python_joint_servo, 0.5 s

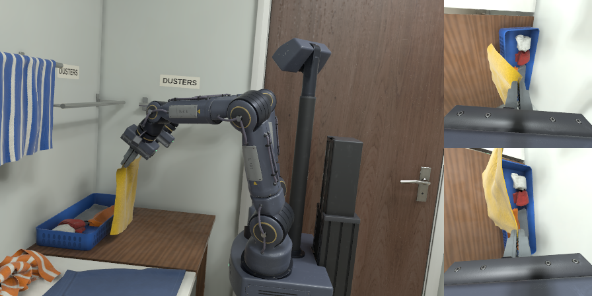R joints -55 16 -45 91 -5 45 -83, 543 -139 299, 57 17 -80, 82 0 58, 2. L joints -19 16 7 89 -22 46 113, 542 67 298, 54 -28 -79, 82 -3 57, 2. Torso joints 421. Base. Camera 131 1373 552, 8 -99 -13, -99 -9 8
right.servo_j([-0.967, 0.274, -0.794, 1.586, -0.085, 0.792, -1.445])
right.gripper.move(0.002)
left.servo_j([-0.325, 0.285, 0.130, 1.555, -0.380, 0.811, 1.975])
left.gripper.move(0.002)
torso.move(0.421)
base.move(0.000, 0.000, 0.000)

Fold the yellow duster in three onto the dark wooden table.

right.servo_j([-0.845, 0.470, -0.796, 1.370, -0.057, 1.051, -1.452])
right.gripper.move(0.000)
left.servo_j([-0.480, 0.535, 0.063, 1.257, -0.507, 1.169, 2.173])
left.gripper.move(0.000)
